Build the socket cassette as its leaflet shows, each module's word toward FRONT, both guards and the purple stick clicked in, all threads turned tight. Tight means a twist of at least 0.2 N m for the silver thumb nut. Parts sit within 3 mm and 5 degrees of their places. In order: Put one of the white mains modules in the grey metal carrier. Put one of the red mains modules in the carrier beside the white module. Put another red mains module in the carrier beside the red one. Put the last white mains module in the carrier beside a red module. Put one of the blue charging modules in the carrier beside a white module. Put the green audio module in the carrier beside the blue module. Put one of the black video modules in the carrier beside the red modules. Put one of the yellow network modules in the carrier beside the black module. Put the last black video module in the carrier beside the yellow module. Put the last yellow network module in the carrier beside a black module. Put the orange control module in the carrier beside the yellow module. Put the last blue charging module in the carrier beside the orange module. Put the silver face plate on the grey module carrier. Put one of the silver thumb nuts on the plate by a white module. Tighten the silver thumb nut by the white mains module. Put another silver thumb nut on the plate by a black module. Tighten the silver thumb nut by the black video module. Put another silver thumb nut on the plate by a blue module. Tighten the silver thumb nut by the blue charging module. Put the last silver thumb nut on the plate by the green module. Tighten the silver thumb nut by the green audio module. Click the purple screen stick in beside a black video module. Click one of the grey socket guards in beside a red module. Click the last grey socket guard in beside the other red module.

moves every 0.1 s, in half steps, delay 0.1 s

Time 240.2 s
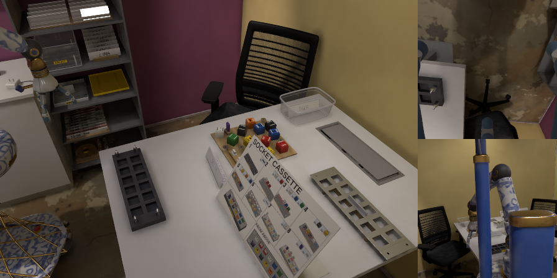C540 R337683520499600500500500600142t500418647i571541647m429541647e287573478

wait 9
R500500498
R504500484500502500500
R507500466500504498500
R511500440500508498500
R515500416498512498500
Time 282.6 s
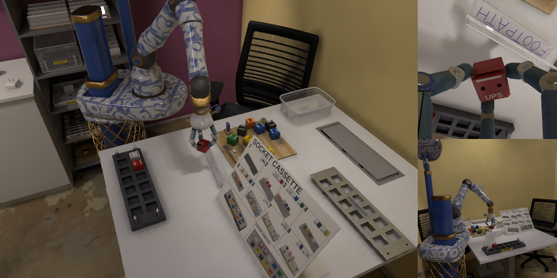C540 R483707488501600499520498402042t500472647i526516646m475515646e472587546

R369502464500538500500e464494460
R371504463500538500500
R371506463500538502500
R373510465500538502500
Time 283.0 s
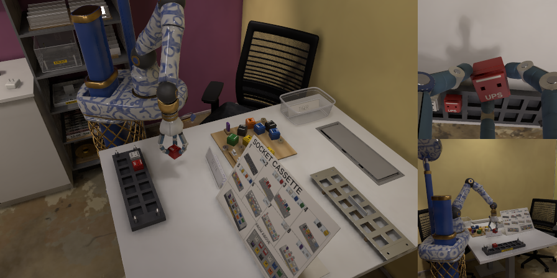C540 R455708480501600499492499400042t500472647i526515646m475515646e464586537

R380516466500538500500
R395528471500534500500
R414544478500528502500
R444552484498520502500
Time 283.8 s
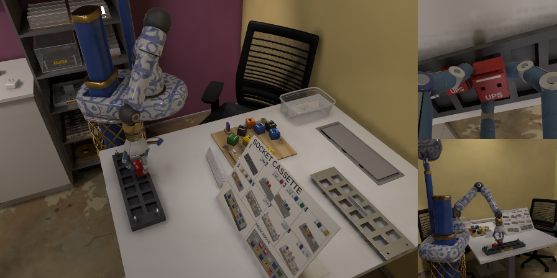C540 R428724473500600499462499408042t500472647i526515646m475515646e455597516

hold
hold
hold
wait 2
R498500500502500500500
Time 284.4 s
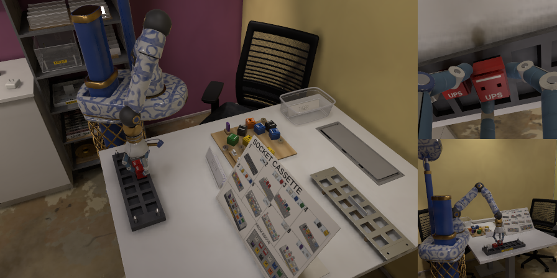C540 R428725473500600498462498408042t500472647i526515646m475515646e455597516

R496502499
R496504499502500500500
R500506500
R500508500
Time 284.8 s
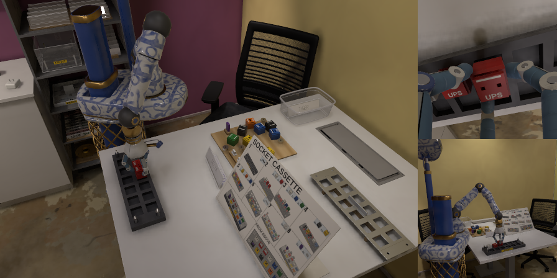C540 R428726473500600500462500408042t500472647i526515646m475515646e455598515

R500510500
R500510500
R500512500
R500512500m512491495
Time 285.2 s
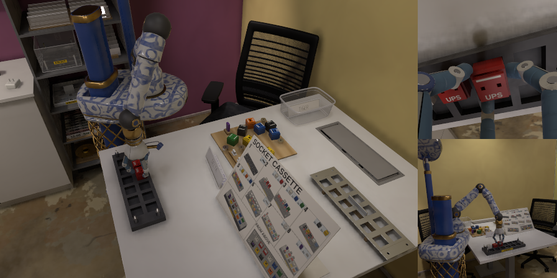C540 R428728473500600500462500408042t500472647i526515646m475515646e455600513

R500510500
R500510500
R500508500
R500506500
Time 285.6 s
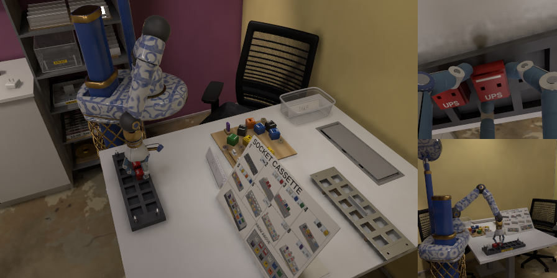C540 R428731473500600500462500408042t500471647i526515646m475515646e454601512

hold
hold
R500500500
hold
hold
hold
R500500500
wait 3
Rt500512496i487490495m512492496
Rt500506498i494495498m506496498
Rt500499500i500500501m500500501
Ri501500500m499500500
Rt500499500i501501500m499501500
Rt500498499i502501499m498501499
Rt500497500i503502500m497502500
Rt500496500m497502500
Rm498501500
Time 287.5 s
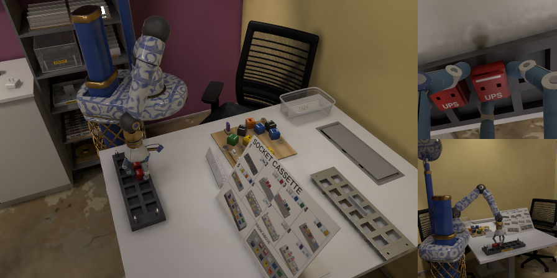C540 R428731473500600500462500408050t500467646i529517646m472517646e454601512

hold
Rm499500500
R500496500
R500488500
R504474501
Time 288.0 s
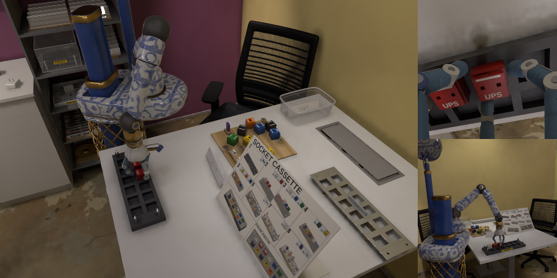C540 R428730473500600500462500408054t500465647i530518647m470517646e454601513

R509458504500498500500
R524448508500494500500
R545448512500492500500
R571458521500488500500
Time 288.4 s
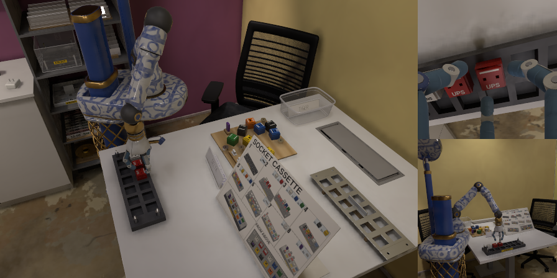C540 R433720474501600499465500406054t500465647i531518647m470517646e457594521

R595468529500486500500
R612482532502484502500
R620492534502482502500
R622496534500484500500
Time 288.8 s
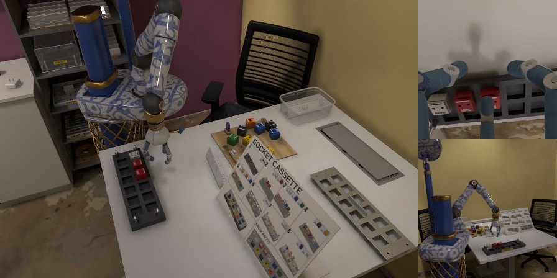C540 R456715481500600500476500403054t500465647i531518647m470517646e467590533

R623496536500484498500
R620496534502484498500
R623496536502482500500e548512548
R621496536500482500500e548516548
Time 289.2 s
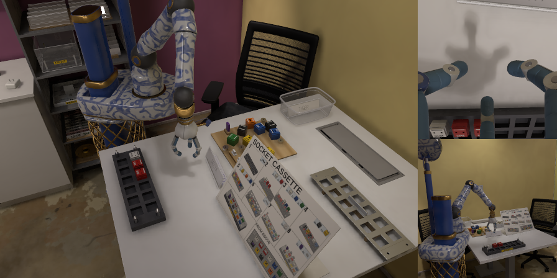C540 R482714488500600500488500401054t500465647i531518647m470517646e477592543

R623496536500484498500e543518545
R622496534500484498500
R620498534500484500500
R621498536500484500500
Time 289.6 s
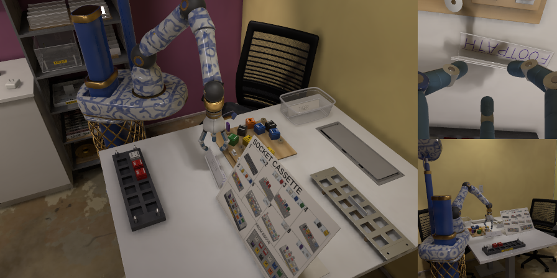C540 R508714495499600500501500400054t500465647i531518647m470517646e486597553

R620496534500484498500
R614500531502484498500
R603508529502486498500
R582516525500488498500
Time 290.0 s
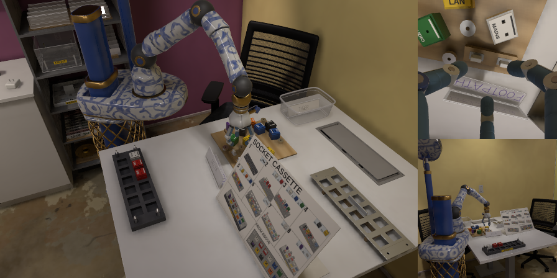C540 R533714502499600500512500401054t500465647i531518647m470517646e494605557

R558520517500492498500
R534520510500494498500
R515520503
R504514499
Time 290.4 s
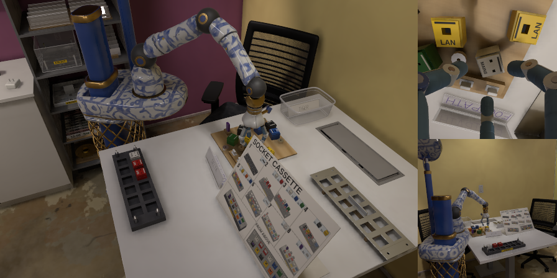C540 R541718505499600500517500401054t500465647i531518647m470517646e498610557

hold
hold
R498498500
hold
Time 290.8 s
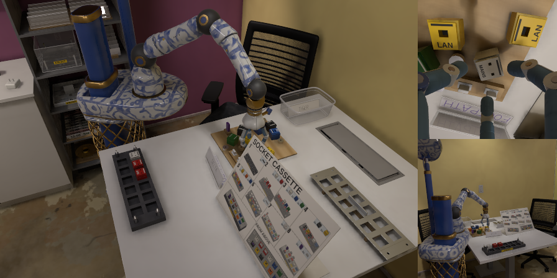C540 R541719505500600500517500401054t500465647i531518647m470517646e498611557

R500504500
R500510498
R498518498
R496526499
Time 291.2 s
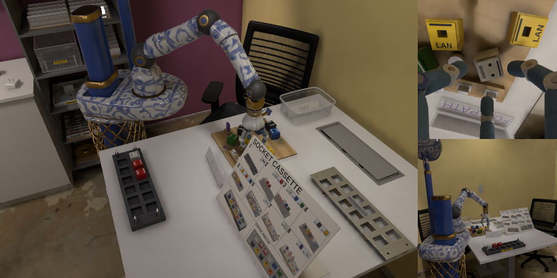C540 R541721505500600500517500401054t500465647i531518647m470517646e498612557

R496532499
R497536496500498498500
R498532498
R500526500
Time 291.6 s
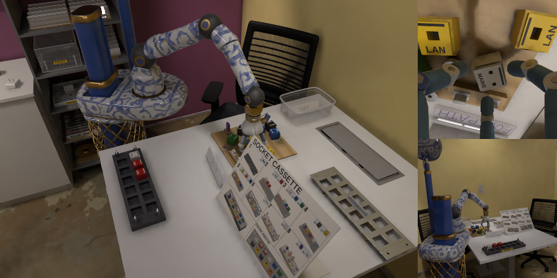C540 R540728504500600500517500402054t500465647i531518647m470517646e500615555

R500518500
R500512500
R500506500
hold
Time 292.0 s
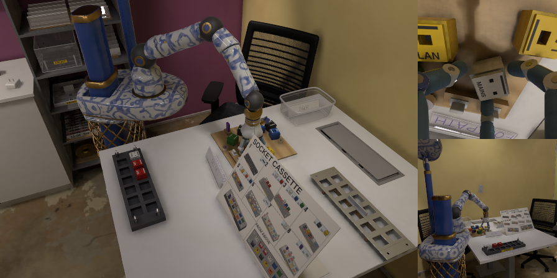C540 R540732505500600500517500402054t500465647i531518647m470517646e501617554

hold
Rt500501500i500499500
Rt500505500i496497500m503498501
hold
Rt500505500i495498500m504498500
Rt500505500i495498500m505498500
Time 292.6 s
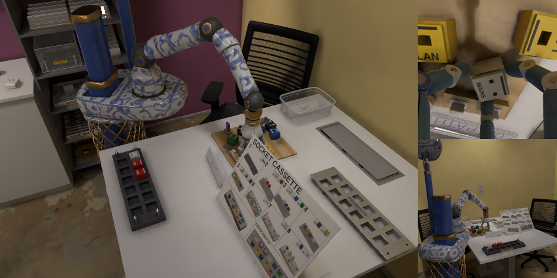C540 R540732504501600500517500402047t500469647i528516647m472516647e501617554

Rt500500499i499500500m505497500
Rt500504498i495497498m505497498
Rt500508497i489493496m511494496
Rt500513496i484490493m515491493
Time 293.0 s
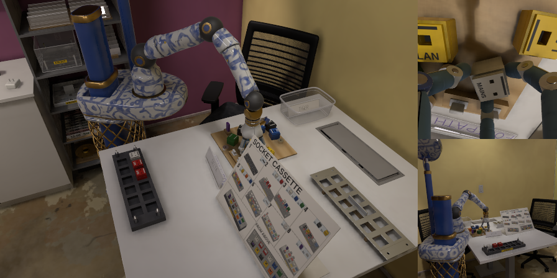C540 R540732504501600500517500402044t500470646i526515647m474515647e501617554

R500494500t500513496
R500486500
R498472498
R498456498
